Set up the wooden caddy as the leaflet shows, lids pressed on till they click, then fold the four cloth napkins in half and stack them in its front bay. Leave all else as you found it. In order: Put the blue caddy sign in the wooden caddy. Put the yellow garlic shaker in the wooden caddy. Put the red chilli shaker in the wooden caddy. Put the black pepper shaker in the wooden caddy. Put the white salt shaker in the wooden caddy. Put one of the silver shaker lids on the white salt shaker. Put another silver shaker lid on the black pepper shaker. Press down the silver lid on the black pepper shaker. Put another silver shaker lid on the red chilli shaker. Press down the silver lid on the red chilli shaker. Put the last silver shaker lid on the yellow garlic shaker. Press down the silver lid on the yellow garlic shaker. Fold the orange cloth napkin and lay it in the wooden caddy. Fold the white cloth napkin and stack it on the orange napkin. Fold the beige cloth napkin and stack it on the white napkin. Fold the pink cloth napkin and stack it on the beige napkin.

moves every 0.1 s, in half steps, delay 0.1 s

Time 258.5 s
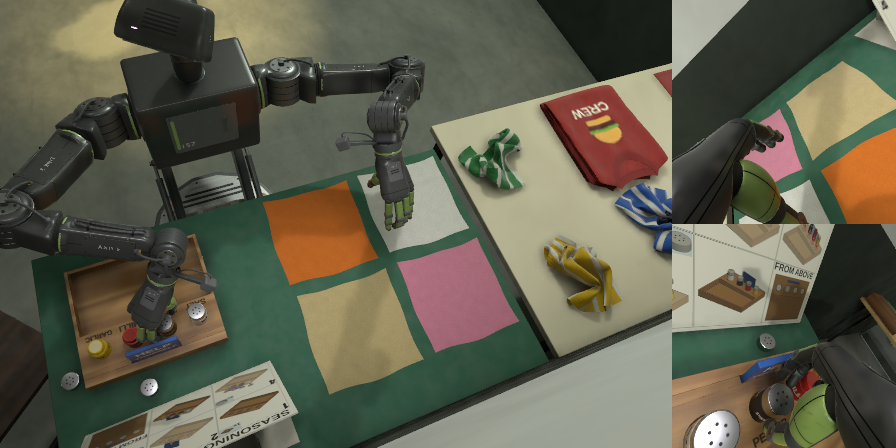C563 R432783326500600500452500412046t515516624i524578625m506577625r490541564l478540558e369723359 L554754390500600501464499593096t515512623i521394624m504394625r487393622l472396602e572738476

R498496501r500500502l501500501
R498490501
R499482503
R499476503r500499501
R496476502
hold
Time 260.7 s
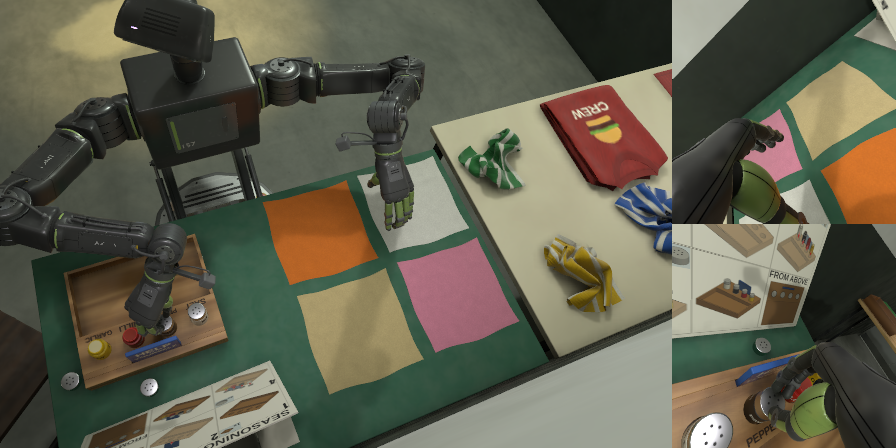C563 R432778326500600500452500412010t515533624i524558625m506558625r490540566l479540559e368722360 L554754390500600501464499593096t515512623i521394624m504394625r487393622l472396602e572738476

Rt500505500i500495500m500495500
Rt500505500i500495500m500495500
Rt500505500i500496500m500495500
Rt500505500m500497500
Rt500503499i499497499m500498499
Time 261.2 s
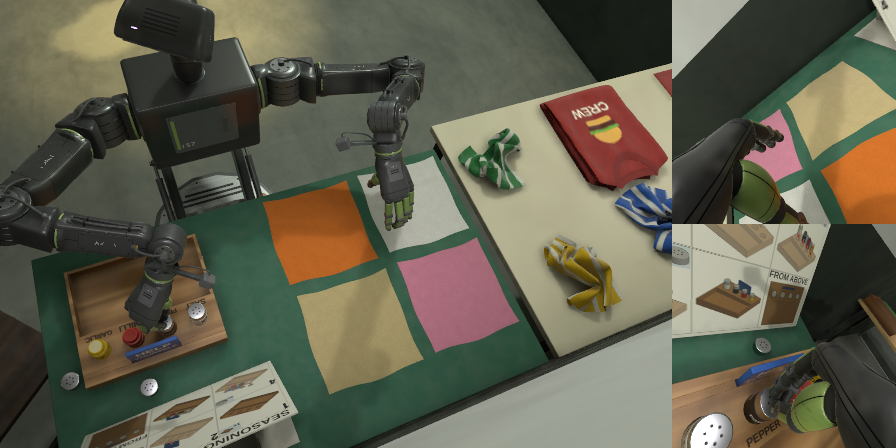C563 R432778326500600500452500412000t515539625i524552626m507551625r490540566l479540559e368722360 L554754390500600501464499593096t515512623i521394624m504394625r487393622l472396602e572738476

Rt501515494i498492497m499493496r500501498l500500499
Rt503526488i496487494m498487493r500500497l500500497
Rt502519492i497491496m499491495
Rt501509497i498496498m499496498r500500497l501500497
Rt500501499i500499500m498500500r500500497
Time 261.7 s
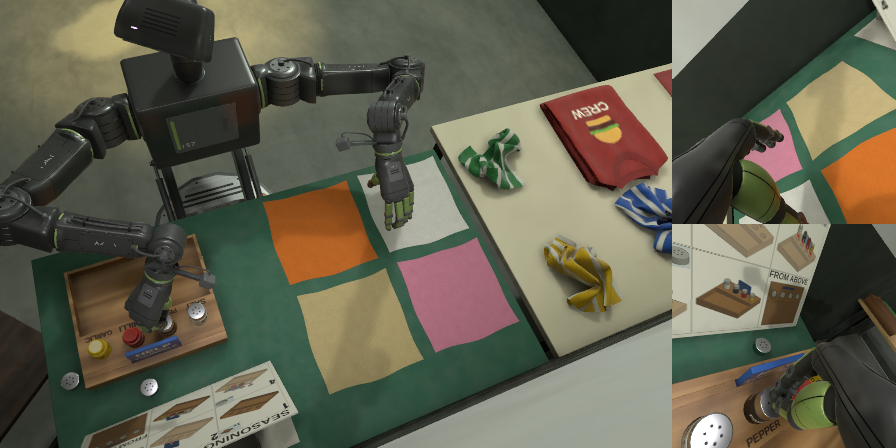C563 R432778326500600500452500412000t515543624i523550625m507549624r491540563l479540556e368722360 L554754390500600501464499593096t515512623i521394624m504394625r487393622l472396602e572738476

Ri500499500r500500497l500500498
Rm499500500r499501498l500501498
R498502501
R498504501l500501500
R498504501r500501500l500500501
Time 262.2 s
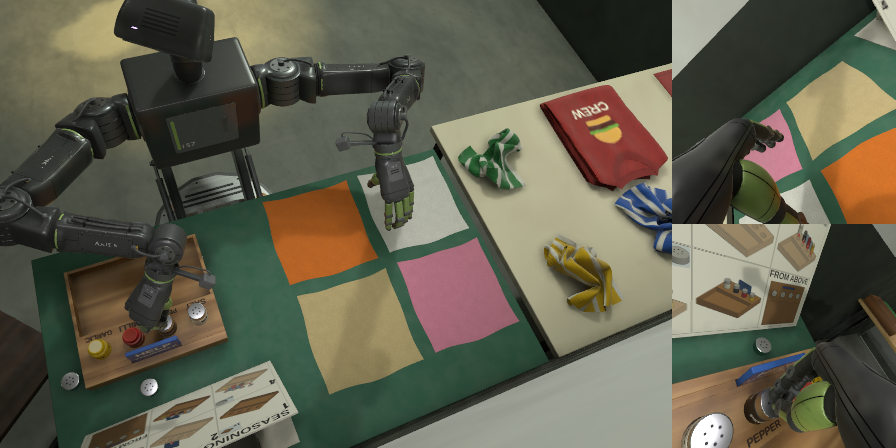C563 R432778326500600500452500412000t515542623i524550626m506550625r490541560l479541554e368722360 L554754390500600501464499593096t515512623i521394624m504394625r487393622l472396602e572738476

R499504503
R497504504m500499500
R498498501
R498498501
Rt501503499
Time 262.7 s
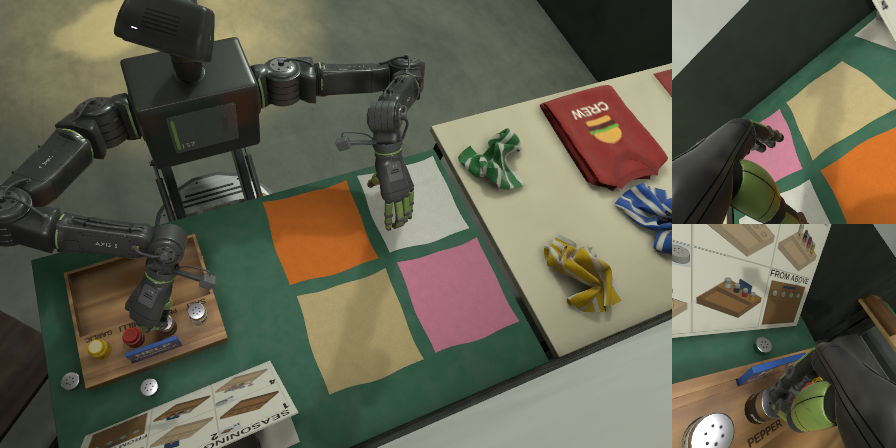C563 R432778326500600499452500412000t515542623i524550626m506550625r490541560l478541554e368722360 L554754390500600501464499593096t515512623i521394624m504394625r487393622l472396602e572738476

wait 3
Rm501499499
R496504502
R496510502
R497516504
R497520504t502514495i498493497m499494497r500500501
R496526502t504526488i496487494m498488493r499500500
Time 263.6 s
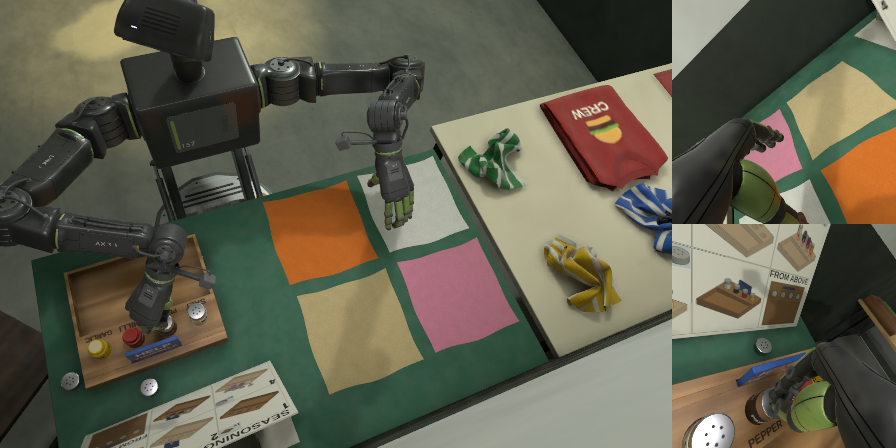C563 R432779326501600498452498412000t516543623i524549625m506549624r490541560l478541555e368722359 L554754390500600500464500593096t515512623i521394624m504394625r487393622l472396602e572738476

R496530502t504534482i495483491m498485490r500501498l500500498
R497534504m498486491
Rt504531483r500501497l500501498
R497536506l500501498
R497538506r500501498
R497540506
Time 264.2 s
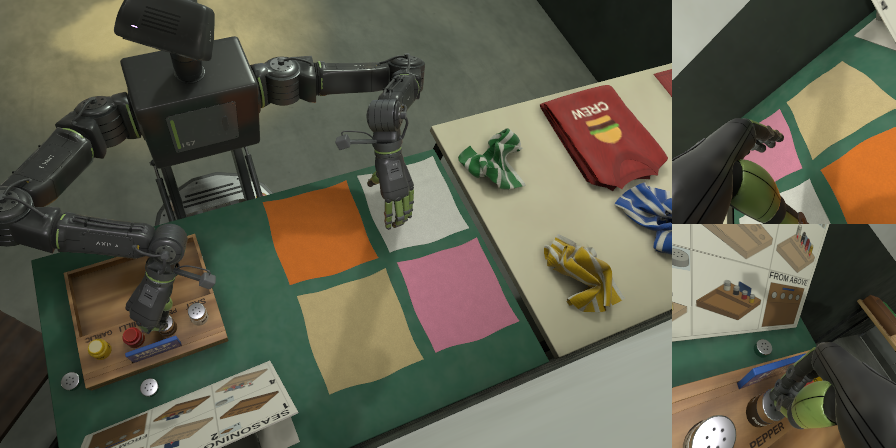C563 R432779326501600496452497413000t515546623i523549625m506548623r490542557l478542552e368723359 L554754391500600500464500593096t515512623i521394624m504394625r487393622l472396602e572738476

hold
hold
R496530505
R497520506
R496506505
R496494505
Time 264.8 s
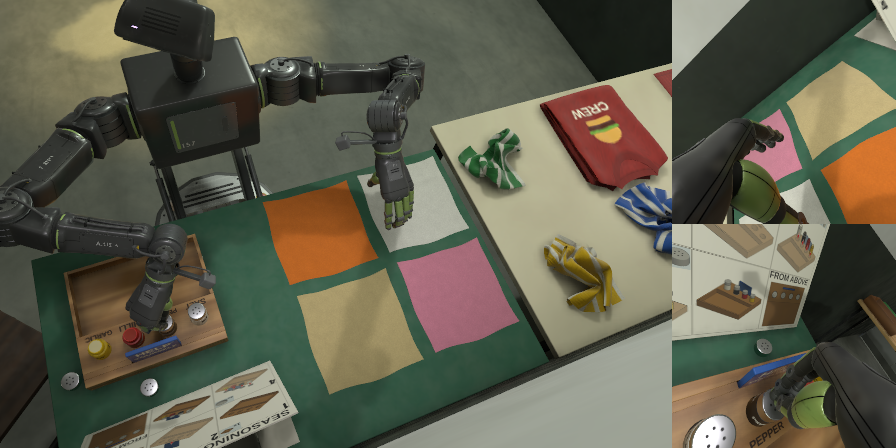C563 R432779326500600499452499412000t515546623i523550625m506548623r490543556l478542551e368723359 L554754390500600501464499593096t515512623i521394624m504394625r487393622l472396602e572738476

R497482504
R499472503
R499480503
hold
Rt504523488i497487494m499489494r499501498l500501498
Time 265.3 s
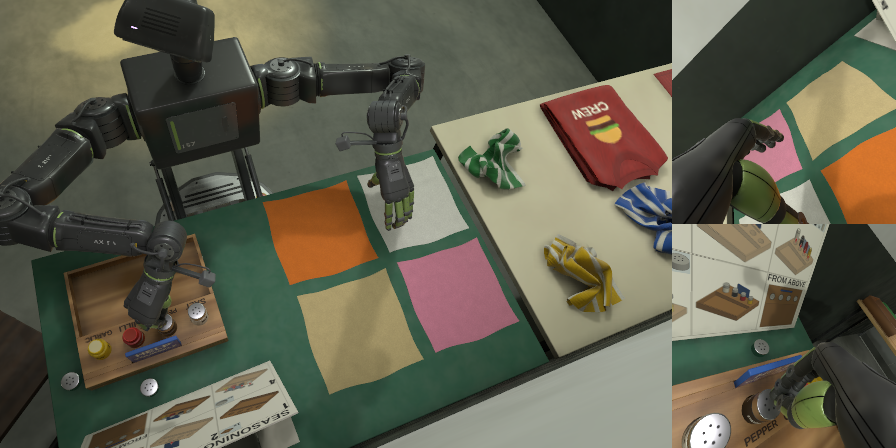C563 R432775327500600500452500412000t515546623i523550625m506548623r490543556l478542551e368721360 L554754390500600501464499593096t515512623i521394624m504394625r487393622l472396602e572738476

Rt502514493i499492497m499494497
R496498500t501509495i499495498m499497498
R496496497500494500500t499499498i499502500m500505501r500499501l500499501
R494492494500486500500t498481502i500517502m500519503r500499503l501499504
R492488490500480500500t498470502i501528502m499526503r501497507l502497510
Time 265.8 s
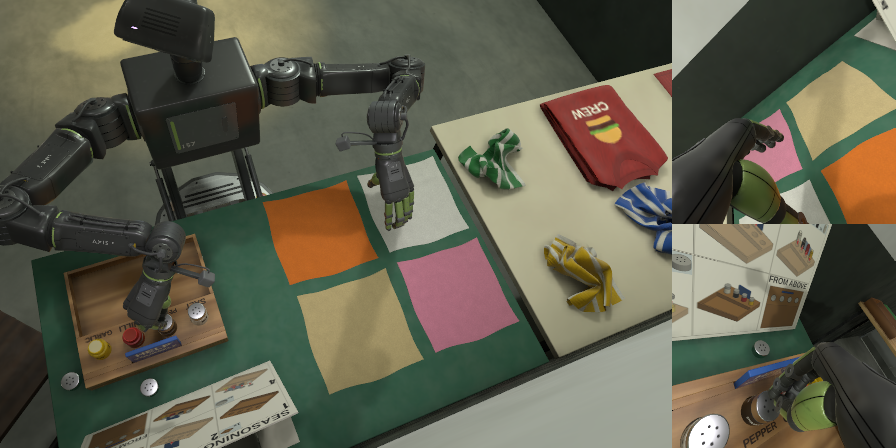C563 R431774325500600500458500409008t514537623i525560627m505560626r490543557l478541552e367722360 L554754390500600501464499593096t515512623i521394624m504394625r487393622l472396602e572738476

R491488489500474500500t499472502i500524500m500525501
R492488486500470500500i499514498
R491488484500466500500i499505499m501506499r500500502l500500502e467500514
R491488484500466500500t501498500i499502500r500500502
R491488484500466500500t501500500i499500500m501500500
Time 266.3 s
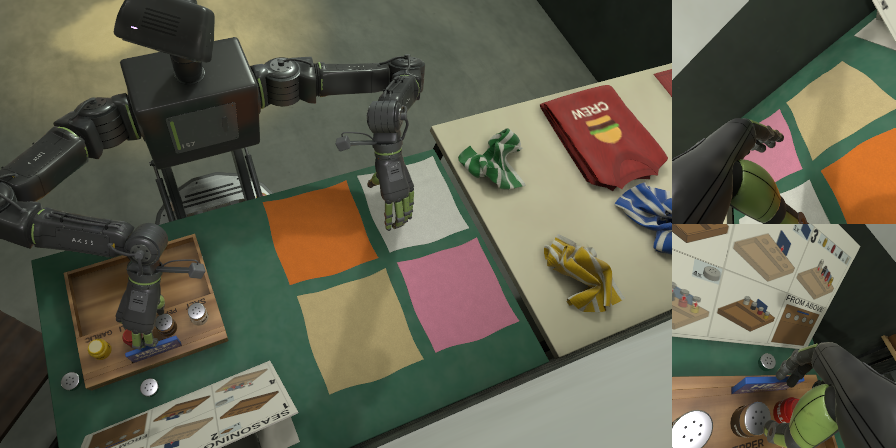C563 R430772321500600500484500401050t514514624i525579626m505579626r490541563l479539560e359722363 L554754390500600501464499593096t515512623i521394624m504394625r487393622l472396602e572738476

R492488482499466498500m501499500r500500502
R492490482501468497500r500500502
R492492482502468499500
R492494482500466500500r500500501
R492496482500466500500
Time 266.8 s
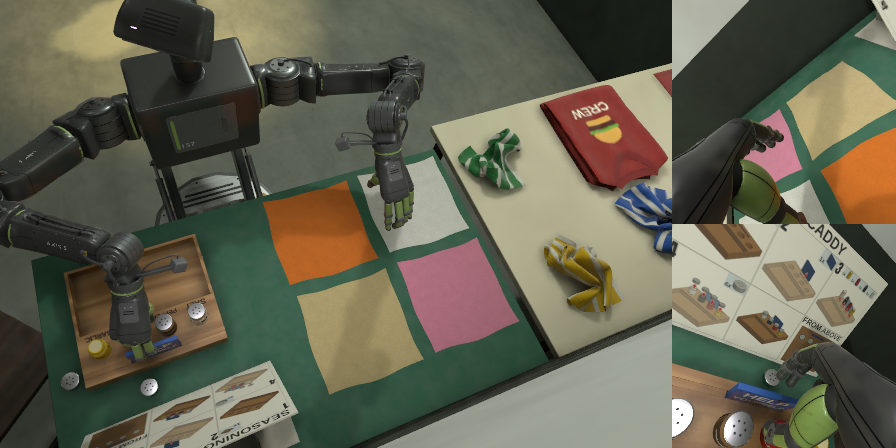C563 R428769316500600500516500401049t515515624i524579626m506578626r490540565l479539560e352725366 L554754390500600501464499593096t515512623i521394624m504394625r487393622l472396602e572738476

R492496482500466500500
R494496481500466500500
R494498481499466498500e489506506
R495500478499468498500
R494500476500468500500
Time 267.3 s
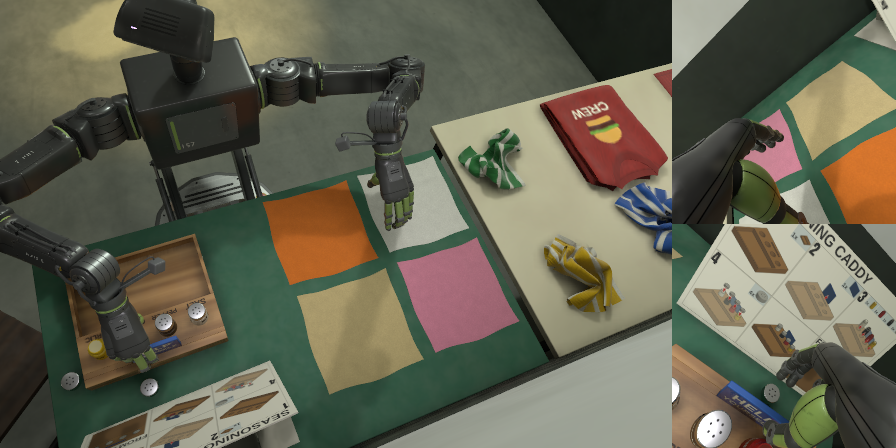C563 R427769310500600500547500412049t515515624i524579626m506578626r491540566l479539560e348728368 L554754390500600501464499593096t515512623i521394624m504394625r487393622l472396602e572738476

R494502473500466500500
R496502472500466500500
R496502472500466500500
R496502472498466501500
R495504475498466501500
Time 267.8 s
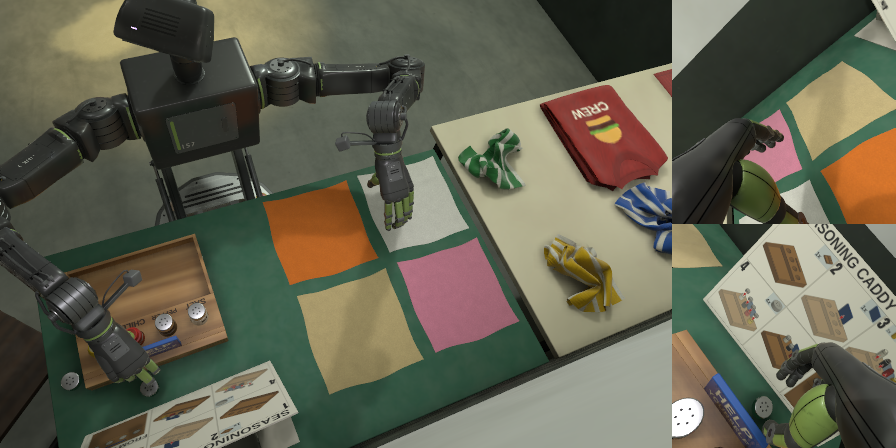C563 R426770302500600500572500431049t515515624i524579626m506578626r491540566l479539560e350732365 L554754390500600501464499593096t515512623i521394624m504394625r487393622l472396602e572738476

R495506478500466500500
R496506480500466500500
R495506482500466500500
R495508487500468500500e521510488
R494512489500470500500e523506487
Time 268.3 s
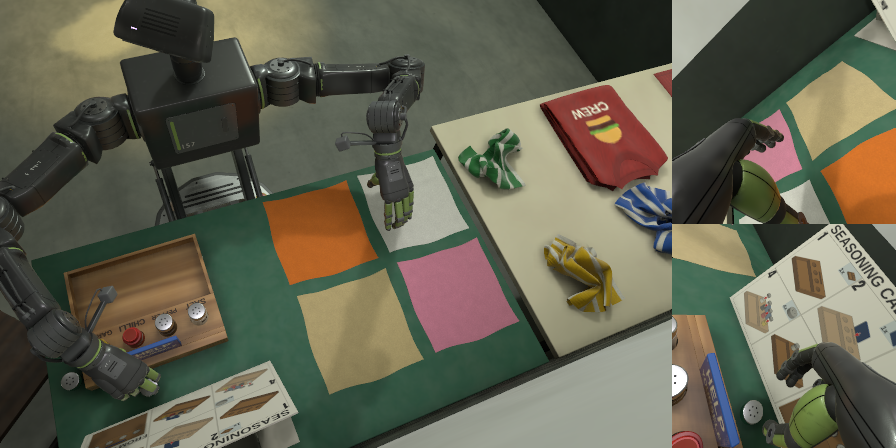C563 R425772296500600501590500457049t515515624i524579626m506578626r491540566l479539560e356735361 L554754390500600501464499593096t515512623i521394624m504394625r487393622l472396602e572738476

R493528492498476501500
R494544494498484501500
R495558496500488500500
R496564497500490500500
R496556500500492500500
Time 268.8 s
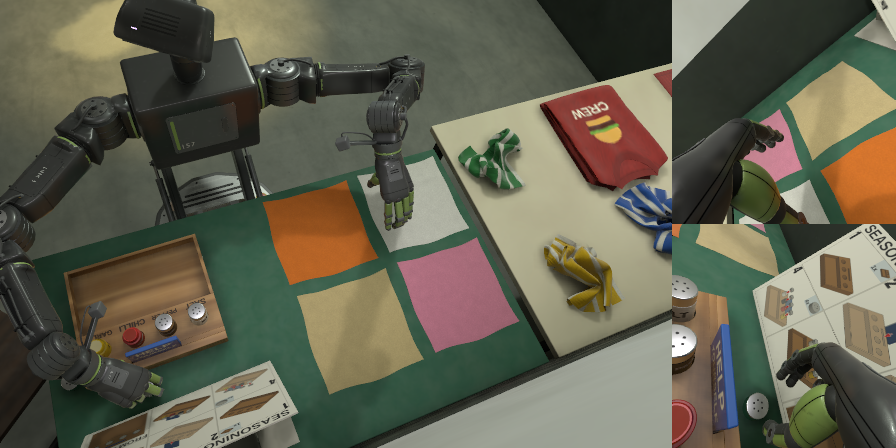C563 R424787294500600500596500473049t515515624i524579626m506578626r491540566l479539560e359742360 L554754390500600501464499593096t515512623i521394624m504394625r487393622l472396602e572738476

R496538502500494500500
R498520501
hold
hold
hold
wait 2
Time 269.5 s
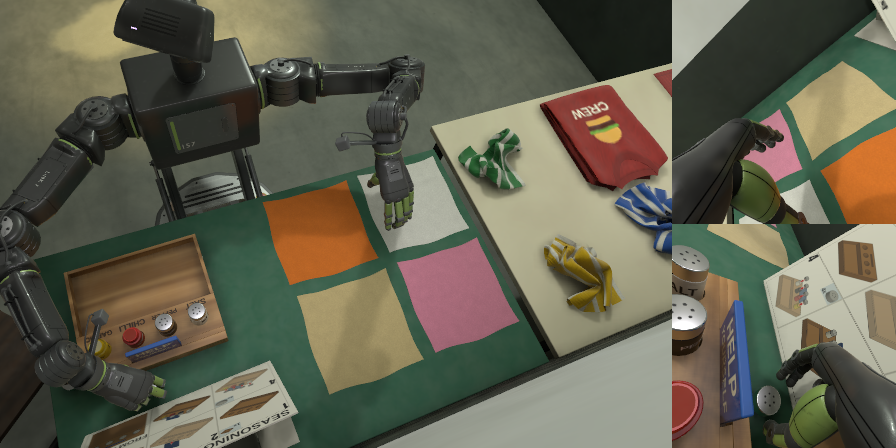C563 R424791294500600500597500475049t515515624i524579626m506578626r491540566l479539560e360745359 L554754390500600501464499593096t515512623i521394624m504394625r487393622l472396602e572738476

R499496503
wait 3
R501500502
R503504501
R503508501499498498500
R503508501
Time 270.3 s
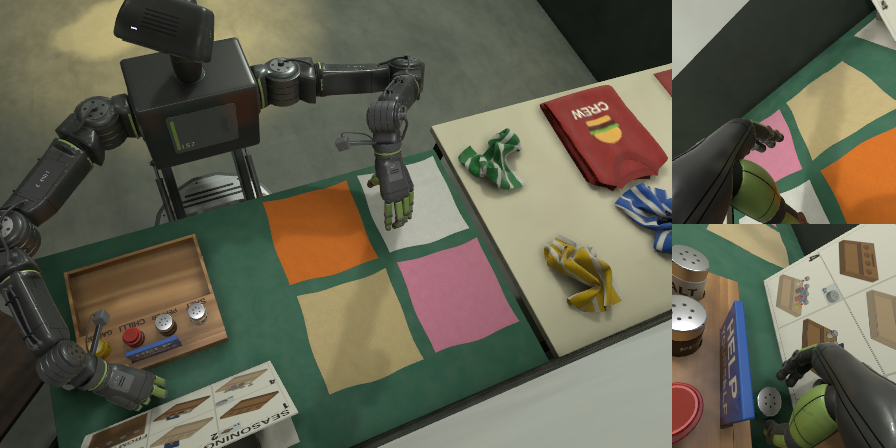C563 R425793294500600500597500476049t515515624i524579626m506578626r491540566l479539560e360745359 L554754390500600501464499593096t515512623i521394624m504394625r487393622l472396602e572738476

R503508501
R503508501
R503510501
R501510502
R500508500e504500498
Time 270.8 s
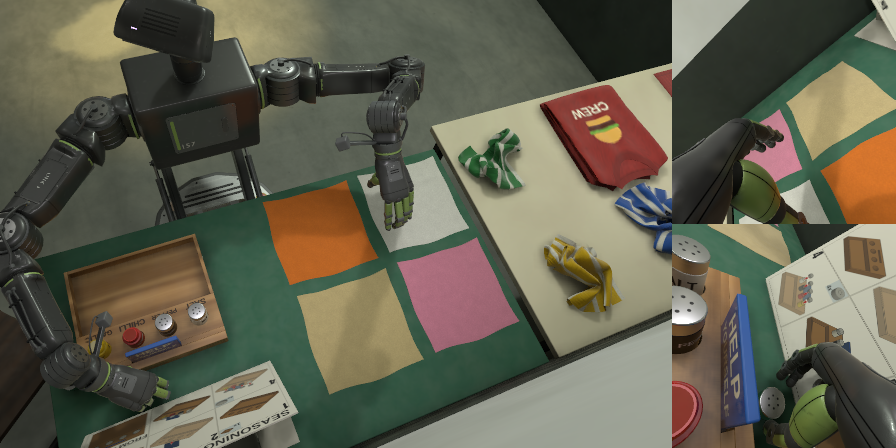C563 R425796294500600500597500476049t515515624i524579626m506578626r491540566l479539560e360747359 L554754390500600501464499593096t515512623i521394624m504394625r487393622l472396602e572738476

R498508501e502498499
R501508502
R499510503
R499510503
R498508501
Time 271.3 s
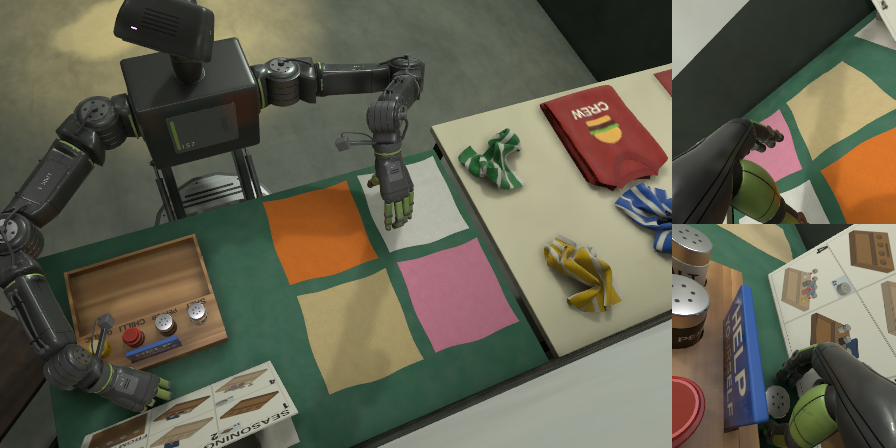C563 R426799294500600500597500476049t515515624i524579626m506578626r491540566l479539560e360747359 L554754390500600501464499593096t515512623i521394624m504394625r487393622l472396602e572738476

R498506501
hold
R501500502
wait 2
Rt500507501i500492500m500493500
Rt500512501i500487500m500488500
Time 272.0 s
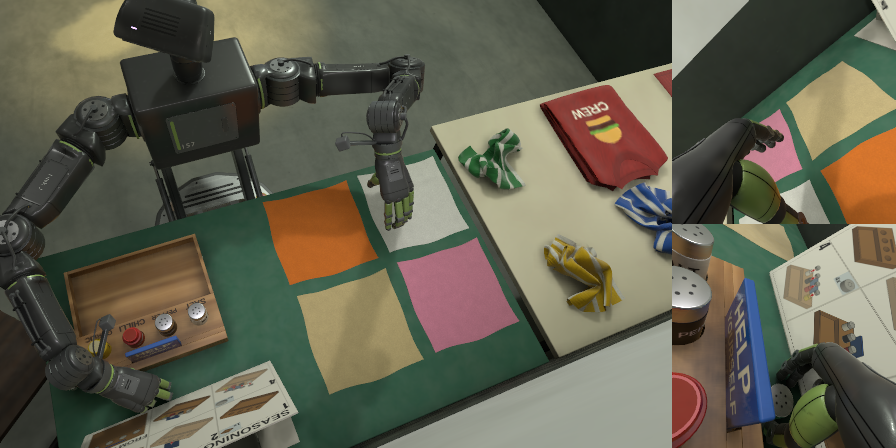C563 R426800293500600500597500476048t515515624i524578626m506578626r491540566l479539560e361748359 L554754390500600501464499593096t515512623i521394624m504394625r487393622l472396602e572738476

Rt500511501
Rt500505500
Rt501509497i499495498m500496498l500500499
Rt502522493i498490497m500491496r500500498l500500497
Rt503531490i498486496m500487495r500500497
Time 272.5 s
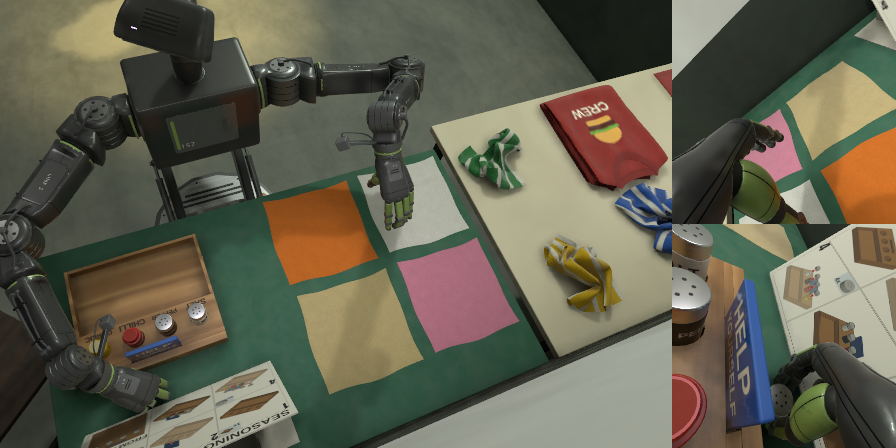C563 R426800293500600500597500476031t515522624i524569625m506568625r491540565l479539559e361748359 L554754390500600501464499593096t515512623i521394624m504394625r487393622l472396602e572738476

Rt503531489i498484495m499486494l501500497
Rt504533489i498482495m499485494r499500497l501501498
Rr499500497l501501498
Rt503532489l500500498
R499494503t503529490i497484495m500487495r500501497l500500498
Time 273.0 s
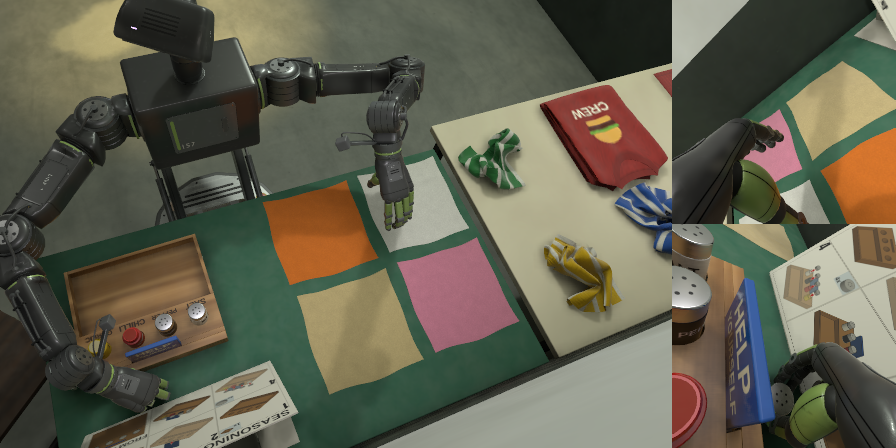C563 R426800293501600500597500476030t515523624i525569626m506568625r490540561l479540555e361748359 L554754390500600501464499593096t515512623i521394624m504394625r487393622l472396602e572738476

R499484503t503527491i497485496m500488495l500500498
R498468501t503526492i498486496r500501497l500501498
R498452501t503525493m500489496l500501498
R498444501r500501498
R501438502t502524493l500501499
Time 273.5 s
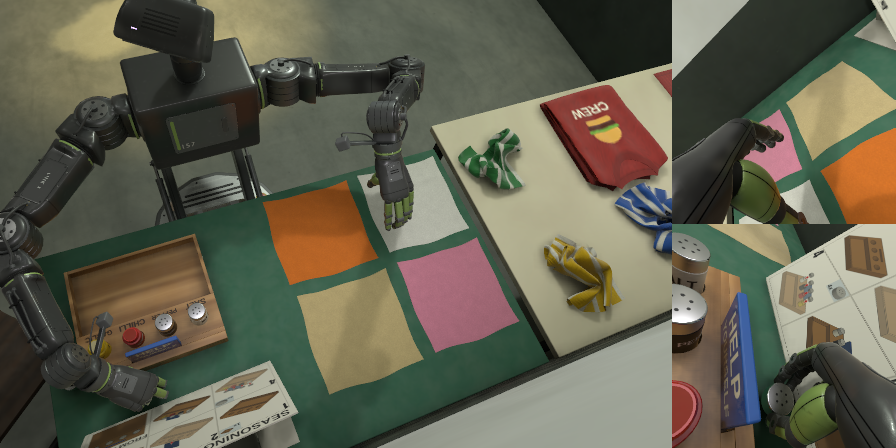C563 R426792294500600500597500476030t515523624i524569626m506568625r490541557l478541552e360744359 L554754390500600501464499593096t515512623i521394624m504394625r487393622l472396602e572738476

R499436503i498487496r500501499e503466501
R498434508
R493436516
R489448529t503525492r500501500
R482464542
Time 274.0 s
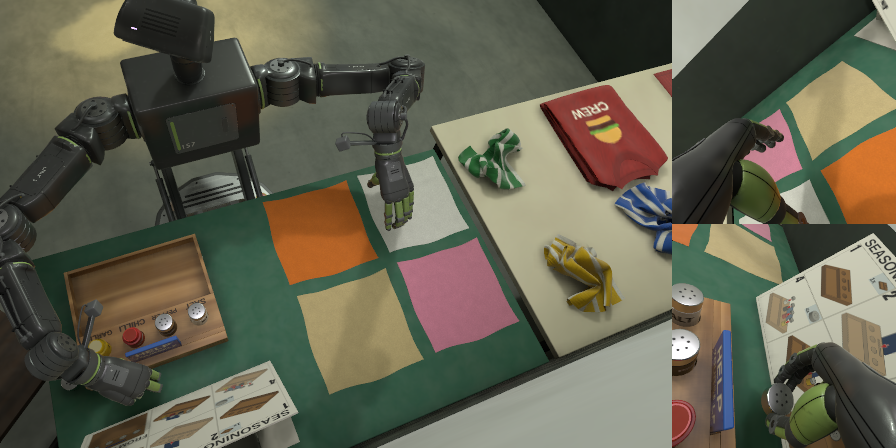C563 R424774297500600500597500476030t515523624i524569625m506568625r490543556l478542551e358737361 L554754390500600501464499593096t515512623i521394624m504394625r487393622l472396602e572738476

R477478554t503527492i498486496m499488496
R475486562
R476494564t503528491i498485496m500487495
R475500562
R478512556e457502533
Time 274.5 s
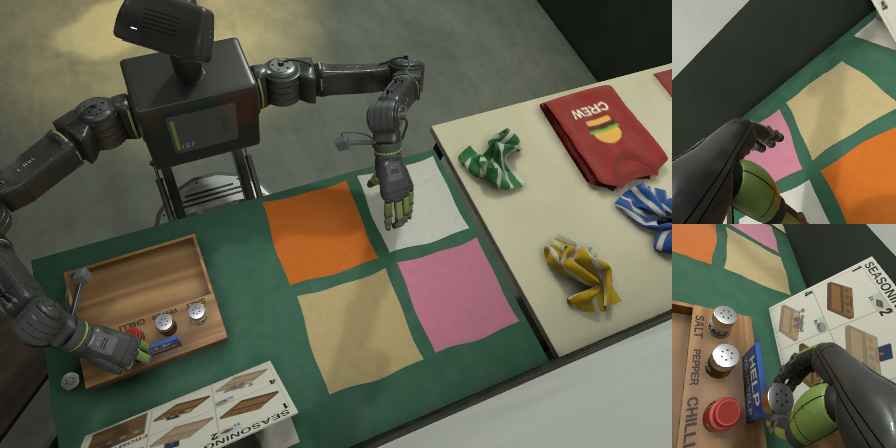C563 R418772311500600499597500476030t515523624i524569625m506568625r490543556l478542551e343737369 L554754390500600501464499593096t515512623i521394624m504394625r487393622l472396602e572738476

R482522546m499488495
R490526528
R496524509
R498512501
hold
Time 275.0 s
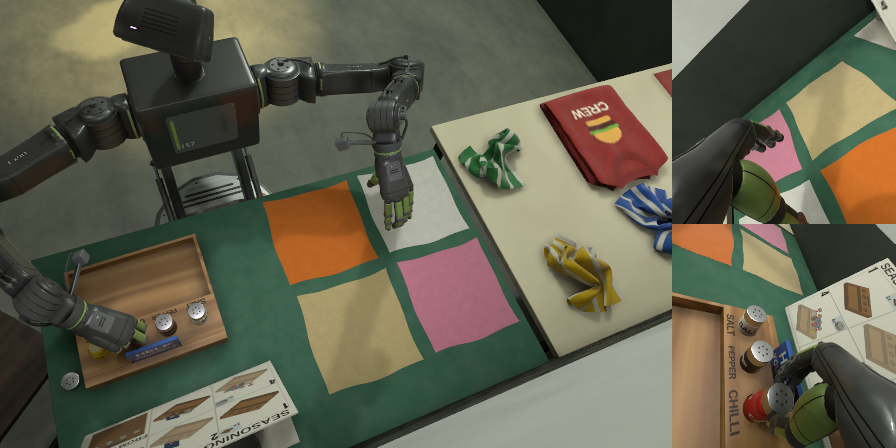C563 R415778319500600500597500476030t515523624i524569625m506568625r490543556l478542551e338739374 L554754390500600501464499593096t515512623i521394624m504394625r487393622l472396602e572738476

R501498502
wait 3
R498500501
hold
R498502501
R498506501
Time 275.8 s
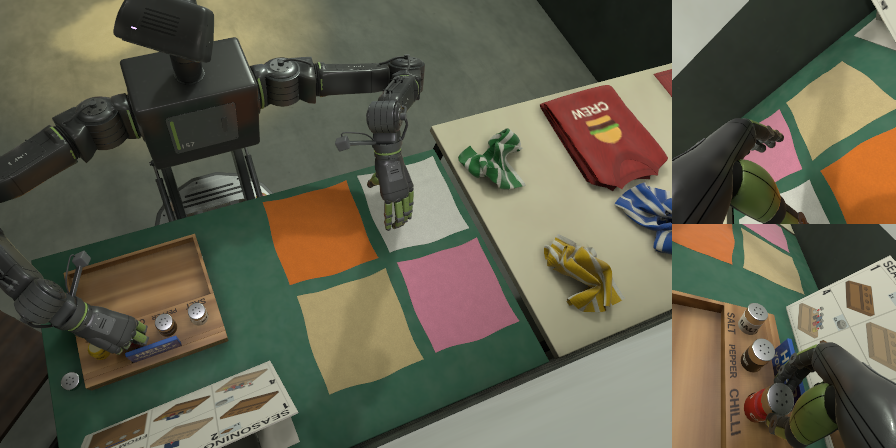C563 R415778319500600500597500476030t515523624i524569625m506568625r490543556l478542551e338739374 L554754390500600501464499593096t515512623i521394624m504394625r487393622l472396602e572738476

R498506501
R499504503
R499502503
R499502503
R498502501
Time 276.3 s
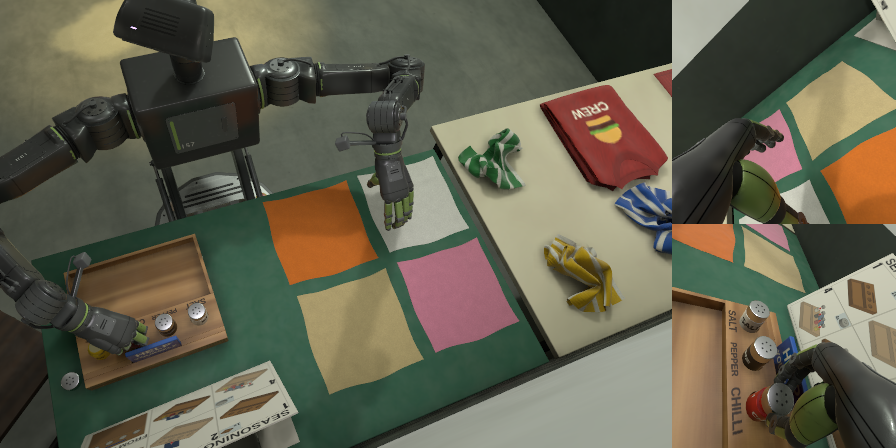C563 R415780319500600500597500476030t515523624i524569625m506568625r490543556l478542551e337740374 L554754390500600501464499593096t515512623i521394624m504394625r487393622l472396602e572738476

R498502501
R500502500
R501502502
R499502503
R499504503
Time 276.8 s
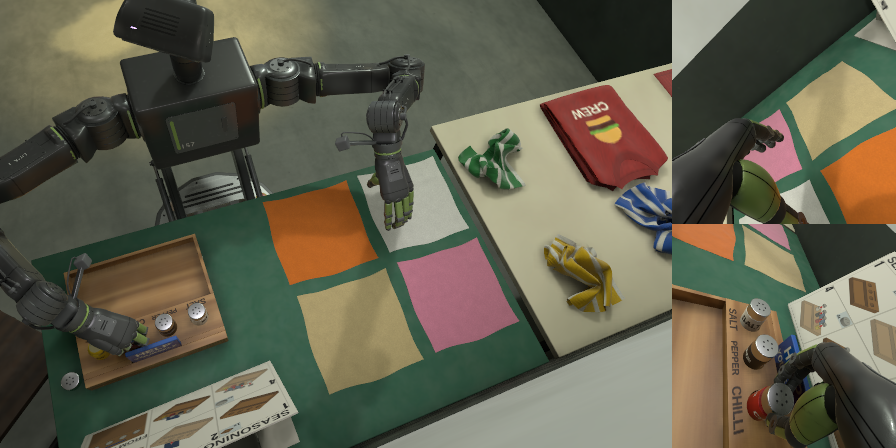C563 R415781319500600500597500476030t515523624i524569625m506568625r490543556l478542551e337740374 L554754390500600501464499593096t515512623i521394624m504394625r487393622l472396602e572738476

hold
R498502501
R498502501
R498502501
R499504503
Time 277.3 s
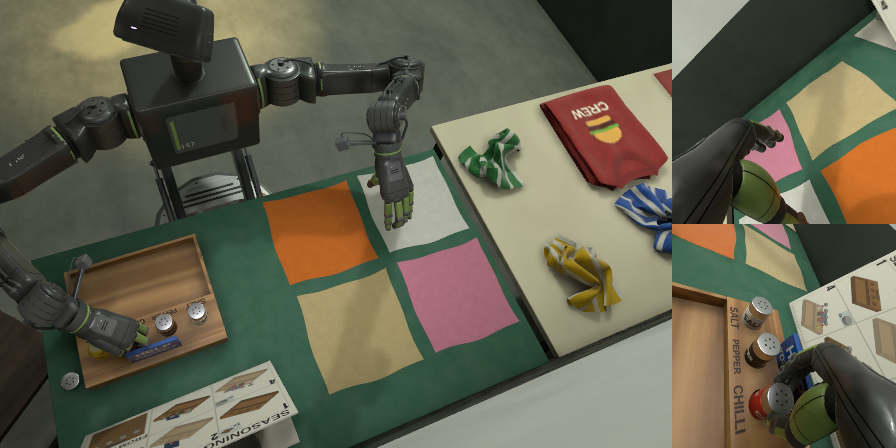C563 R415782319500600500597500476030t515523624i524569625m506568625r490543556l478542551e337740374 L554754390500600501464499593096t515512623i521394624m504394625r487393622l472396602e572738476

R499506503
hold
R498498501
hold
hold
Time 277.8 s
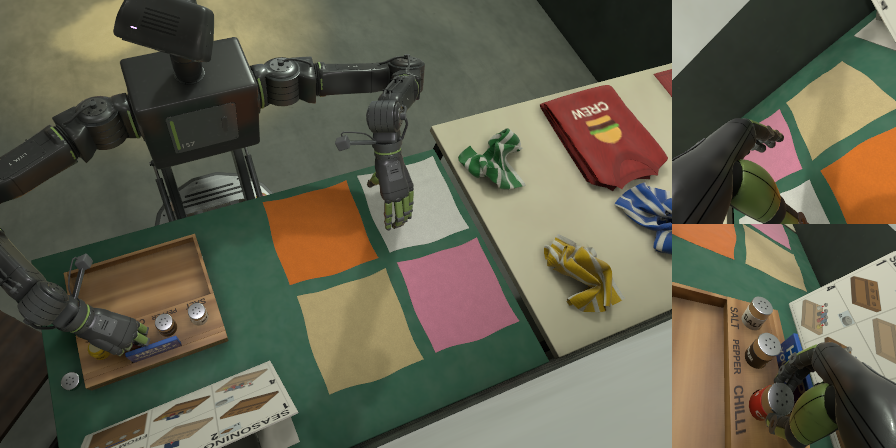C563 R415782319500600500597500476030t515523624i524569625m506568625r490543556l478542551e337741374 L554754390500600501464499593096t515512623i521394624m504394625r487393622l472396602e572738476

hold
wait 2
R500502500t503534488i497481494m500485494
R500506500t503535487
R499512503
R499518503
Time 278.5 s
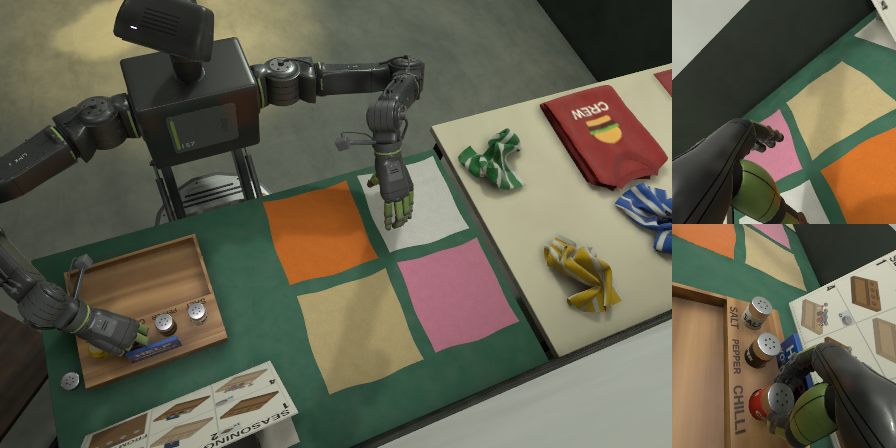C563 R415782319500600499597499476030t514524624i524569625m506568625r490543556l478542551e337741374 L554754390500600500464500593096t515512623i521394624m504394625r487393622l472396602e572738476

R498522501
R498526501
R498528501
R496528502
R496530502
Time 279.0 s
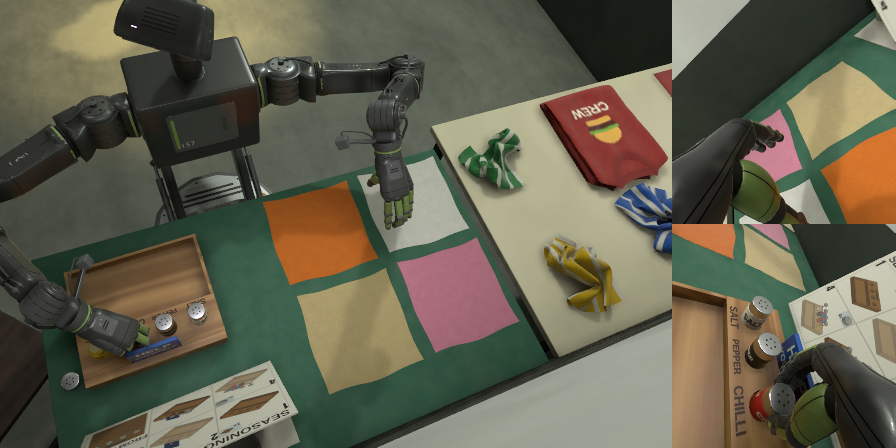C563 R415783319501600498597498475029t512523624i524568625m506567624r490543556l478542551e337741374 L554754391500600500464500593096t515512623i521394624m504394625r487393622l472396602e572738476

R496532500
hold
R496532500
R496534500
R494534501
R494534501
hold
R494536501
hold
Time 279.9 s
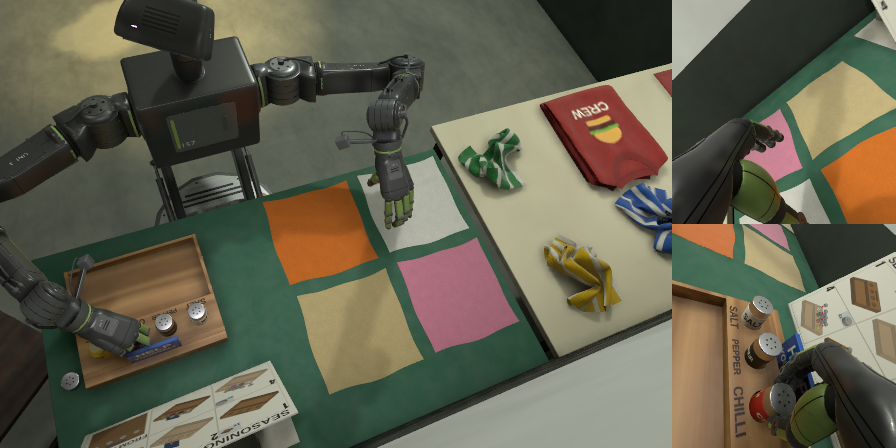C563 R416783319502600498597498476029t512522624i524567624m506566622r490543556l478542551e337742374 L554754391500600500464500593096t515512623i521394624m504394625r487393622l472396602e572738476

hold
hold
R494536501
R494540501
R494542501
R494544501
hold
R492544502
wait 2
R492538502
R492530502
R494522501
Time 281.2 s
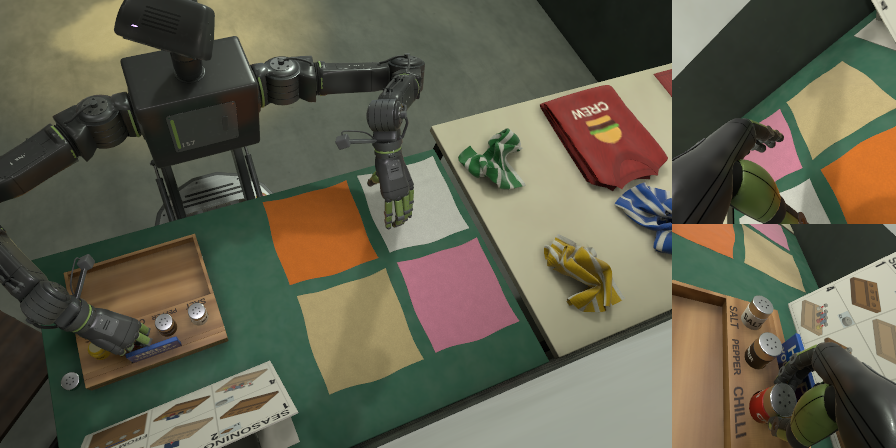C563 R416784319502600498597498476029t511522624i524567624m506566622r490543556l478542551e337742374 L554754391500600500464500593096t515512623i521394624m504394625r487393622l472396602e572738476

R494514501
R494508501
R494502501t505528491i498487496m500489497
R496502502t502510498i499495499m500496499
R498502501t500498500i500501500m500500499
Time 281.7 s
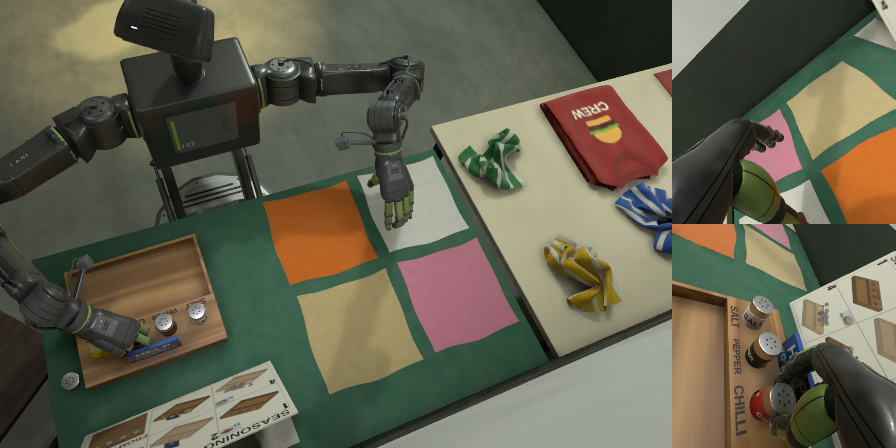C563 R415783319500600499597499476031t512521624i524568625m506567623r490543556l478542551e337741374 L554754390500600501464499593096t515512623i521394624m504394625r487393622l472396602e572738476

Rt500497500i500502500m500502500
Rt500495500i500504500m500504500
Rt502494500i500508500m500510501r500498503l501498502
R498498501t503496500i500508500m500510502r500499503l500499503
Rt502499500i500504500m500505502r500498507l501498505
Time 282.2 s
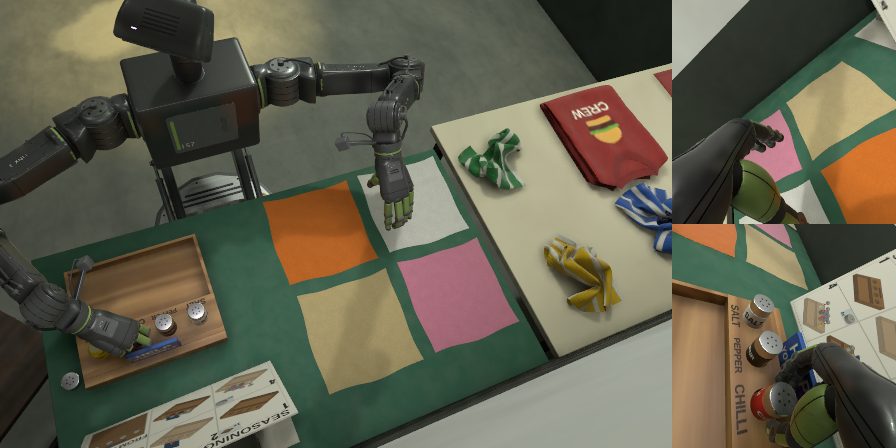C563 R415784319500600500597500476047t514515624i524577625m506578624r490542559l478541553e337741374 L554754390500600501464499593096t515512623i521394624m504394625r487393622l472396602e572738476

Rt501501500
Rt501501500r500500504l500500502
Rr500500502l500500502
Rr500500502
Rl500500502
R499496503
R499486503
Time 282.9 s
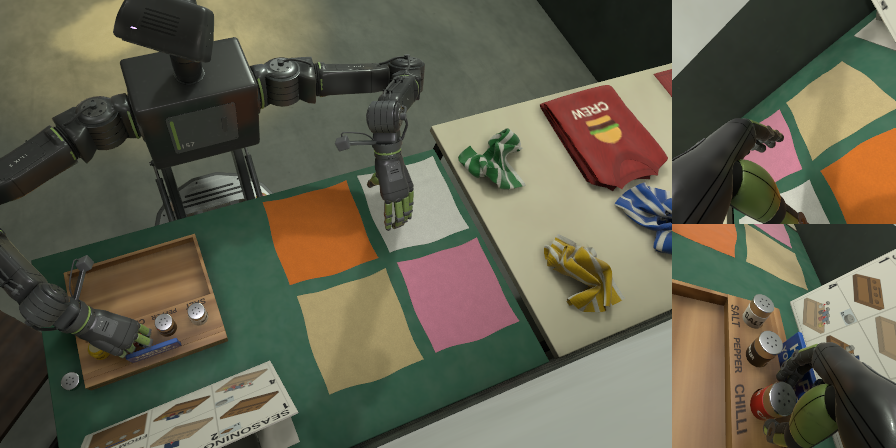C563 R415784319500600500597500476046t515516624i524577625m506577625r490541565l478540558e337741374 L554754390500600501464499593096t515512623i521394624m504394625r487393622l472396602e572738476

R501478502
R500474500l501499501
R500474500t500505500i500496500m500495500
R499480503
R499490503i500496500m500495500
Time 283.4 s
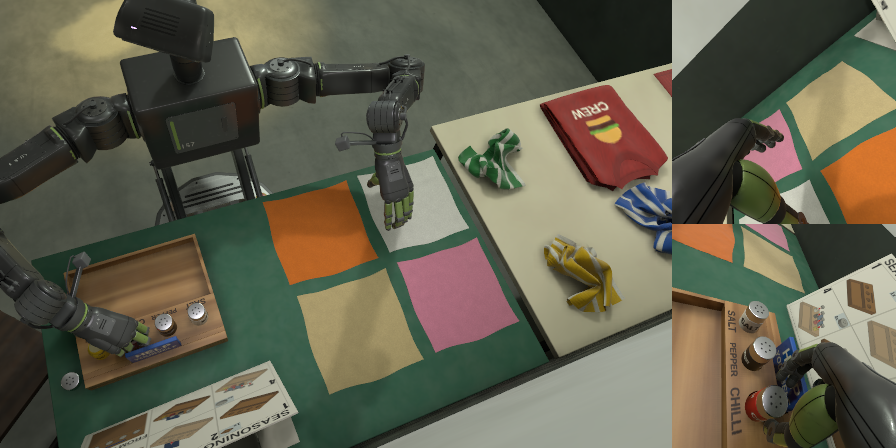C563 R415778319500600500597500476039t515519624i524574625m506574625r490541565l479539560e338740374 L554754390500600501464499593096t515512623i521394624m504394625r487393622l472396602e572738476

Rt500503500i500496500m500495500r500500501
Rt500503500i500496500m500495500
Rt500503500i500496500m500495500
Rt500503500i500496500m500495500
Rt500504500i500496500m500495500
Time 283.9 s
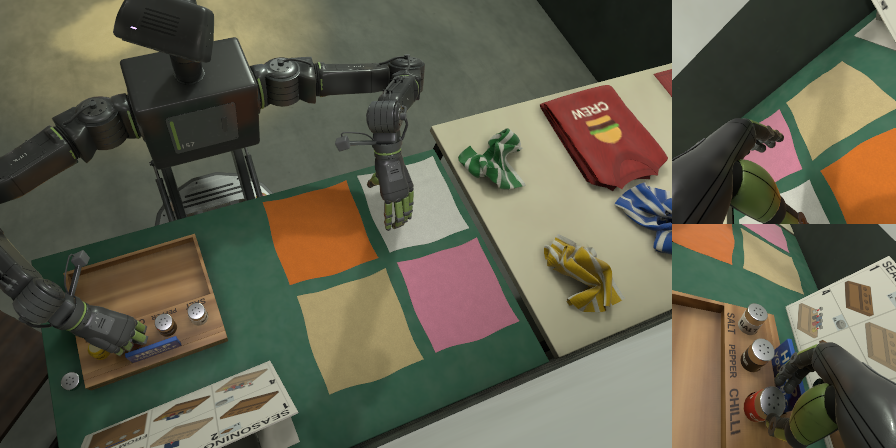C563 R415777319500600500597500476029t515523624i524568625m506566625r490541566l479539560e338740374 L554754390500600501464499593096t515512623i521394624m504394625r487393622l472396602e572738476

Ri500496500m500495500
Rt500504500i500496500m500495500
Rt500504500i500496500m500495500
Rt500504500i500496500m500495500
Rt500504500i500496500m500495500
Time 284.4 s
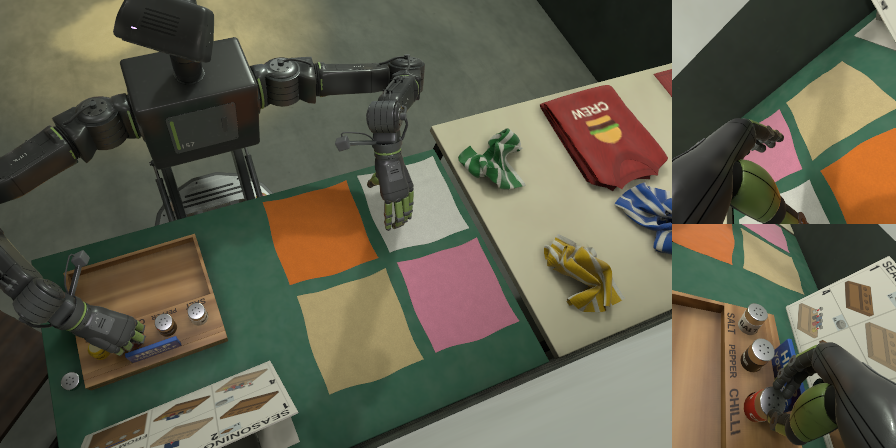C563 R415778319500600500597500476017t515529624i524562625m506559625r490541566l479539560e338740374 L554754390500600501464499593096t515512623i521394624m504394625r487393622l472396602e572738476

R499502503t500504500i500496500m500495500
R499504503t500504500i500496500m500495500
R498504501t500504500i500496500m500495500
R498506501t500504500i500495500
R498498501t500504500i500495500
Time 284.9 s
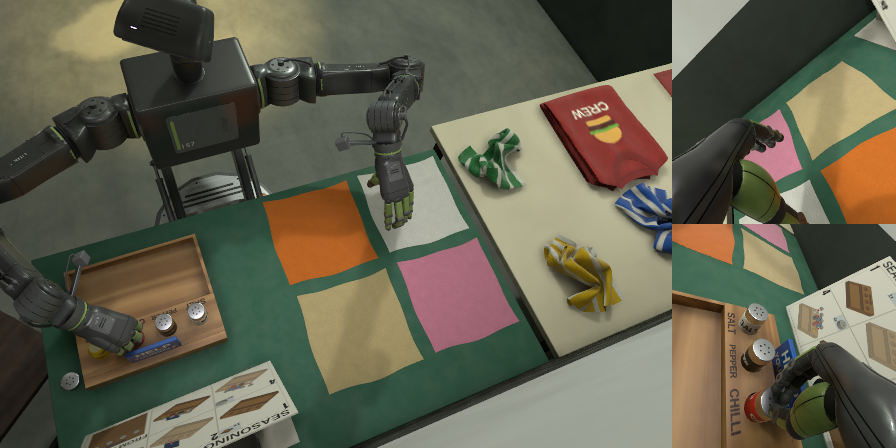C563 R415778319500600499597499476003t515535624i524556626m506551626r490541566l479539560e338740374 L554754390500600501464499593096t515512623i521394624m504394625r487393622l472396602e572738476

Rt500504500i500494500
Rt500504500
Rt500504500
Rt500504500
Rt500502499i499498499m500499499r500500499
